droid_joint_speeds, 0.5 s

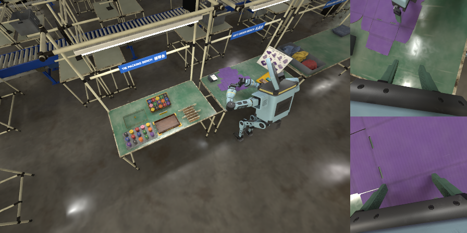R joints 72 -11 -52 76 12 -104 65, 541 63 830, 34 -7 -94, -21 -98 0, 110. L joints 87 79 -59 128 89 -69 -46, 436 300 960, 29 -34 -90, -95 -1 -30, 50. Torso joints 416. Base. Camera -482 1558 2548, 48 -20 -85, -43 -90 -4

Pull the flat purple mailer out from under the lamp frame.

[0.30, 0.07, 0.18, -0.58, 0.17, 0.45, -0.53, 0.00, 0.00, 0.00, 0.00, 0.00, 0.00, 0.00, 0.00, 0.55, 0.000, 0.000, 0.000, 0.000]
